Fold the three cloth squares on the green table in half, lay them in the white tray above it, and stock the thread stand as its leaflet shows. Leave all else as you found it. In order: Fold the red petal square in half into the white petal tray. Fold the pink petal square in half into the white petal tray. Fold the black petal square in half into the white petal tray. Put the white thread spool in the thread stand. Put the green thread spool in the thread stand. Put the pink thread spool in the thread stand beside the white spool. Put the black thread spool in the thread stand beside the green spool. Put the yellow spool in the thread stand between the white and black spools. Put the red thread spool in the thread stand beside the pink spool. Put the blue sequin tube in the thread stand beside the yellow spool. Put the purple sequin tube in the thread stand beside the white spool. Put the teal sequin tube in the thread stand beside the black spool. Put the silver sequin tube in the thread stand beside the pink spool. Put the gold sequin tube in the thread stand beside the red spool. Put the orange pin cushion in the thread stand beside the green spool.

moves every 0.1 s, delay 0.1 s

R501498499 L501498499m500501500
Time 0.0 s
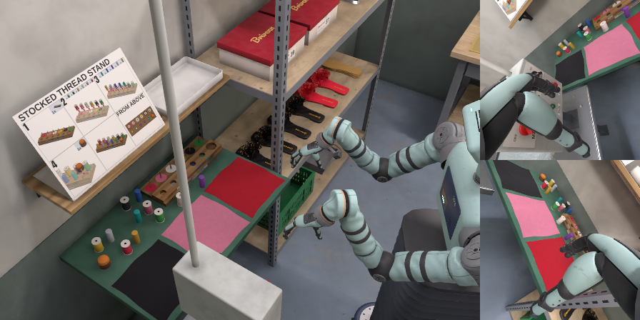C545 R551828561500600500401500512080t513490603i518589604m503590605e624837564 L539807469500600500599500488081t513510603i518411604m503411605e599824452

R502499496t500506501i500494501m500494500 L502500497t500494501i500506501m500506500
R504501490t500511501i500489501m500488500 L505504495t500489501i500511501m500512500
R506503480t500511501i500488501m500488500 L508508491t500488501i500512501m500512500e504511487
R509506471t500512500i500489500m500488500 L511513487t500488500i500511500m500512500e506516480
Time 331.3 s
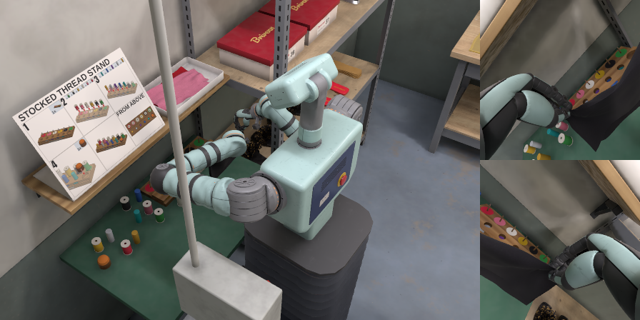C545 R490823609483598506421483559000t513534603i519546605m504547604e571827571 L463824568487599510580517442000t514462603i521455606m503457603e436773496

Re486504482
hold
hold
hold
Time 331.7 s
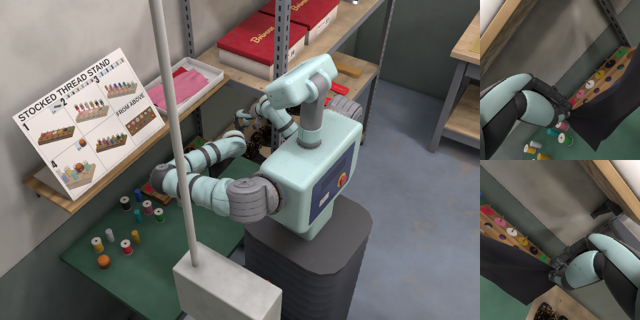C545 R490823609483598506421483559000t513534603i519546605m504547604e566829565 L463824567487599510580517442000t514462603i521455605m503457603e436773496

R499494501500500501500 L499494501
R496488502500500502500e497496512 L496487502501500501500
R492479505501500503500e497492526 L492479505501500502500
R489472508501500503500e495488535 L489472508502500503500
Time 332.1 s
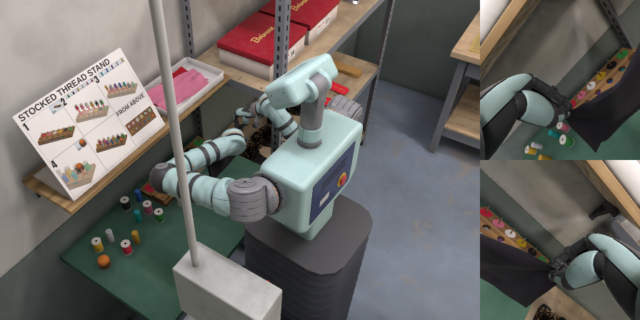C545 R489821610482598506421482559000t513534603i519546605m504547604e565828567 L462821568486598511580518442000t514462603i521455605m503457603e435772496

R488468510501501504500e487487530 L487467510503500504500
R487465510502501505500 L486465510503500504500
R488464509502500505500 L487464509503500504500
R490462507502500505500 L489463507503500505500
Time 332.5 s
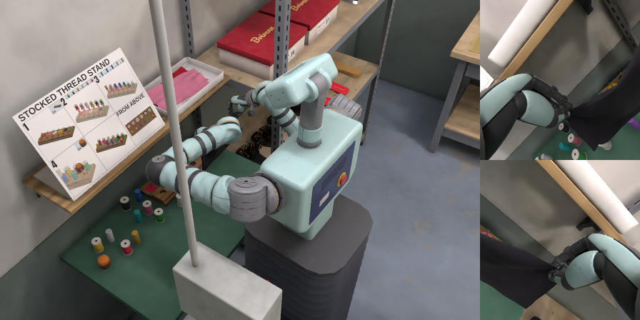C545 R484808615476597508423476559000t513535603i519546605m504547604e560823580 L456808573481597514579524443000t513462603i521455605m503457603e434764497

R493461504503500505500 L493461504503500505500
R496460501504501506500 L496460502504500505500
R498459501504501506500 L498460501504500505500
R498459500504500505500 L498459500504500506500e501475502
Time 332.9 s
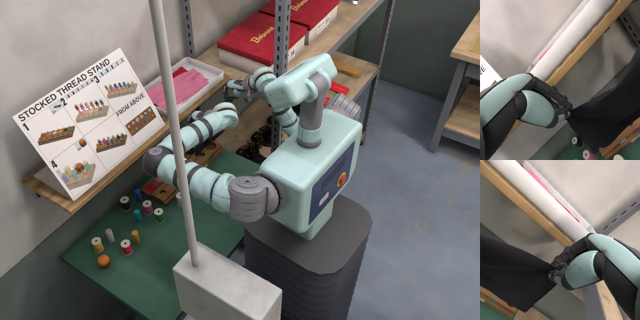C545 R480791617469594512425468558000t513535603i519546605m504547604e551817586 L452791576475595519577532444000t513462603i521455605m503457603e433755497

R498459500504500505500 L497459500504499506500
R498460500504501505500 L498460500503500505500
R498459500504501505500 L498460500503500505500
R498459500503501505500 L497459501504500505500
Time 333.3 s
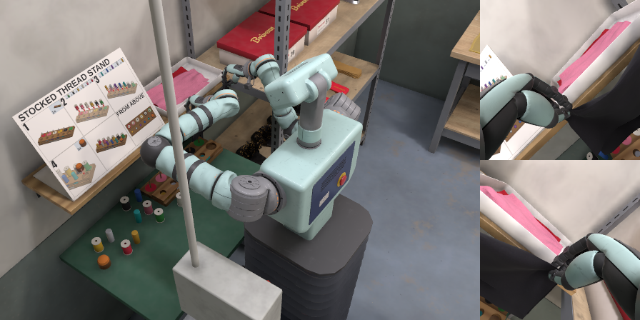C545 R479774618462591518428459556000t513535603i519546605m504547604e541810591 L451774577467591524574541446000t513462603i521455605m503457603e433745497

R496460501503501505500 L496459502504500505500
R495460502503500505500 L495460502503500505500
R495460503503500505500 L494461502503500504500
R493460503503501504500 L493461503503500504500
